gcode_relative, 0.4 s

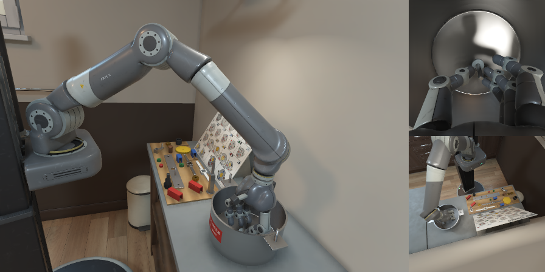R 483 -466 36, -1 7 -100, 8 99 7, 18, tips 0 -16 174, 30 42 178, 0 26 179, -30 24 178. Camera 24 -788 525, 58 73 -36, 80 -59 9

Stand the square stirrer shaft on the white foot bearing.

G91 G1 X0.1 Y0.0 Z1.8 A0.0 B0.0 C0.0 S33.3
M100 (thumb) 0.0 -1.2 -0.2
M100 (index) 0.0 -8.0 0.2
M100 (middle) 0.0 -1.5 -0.4
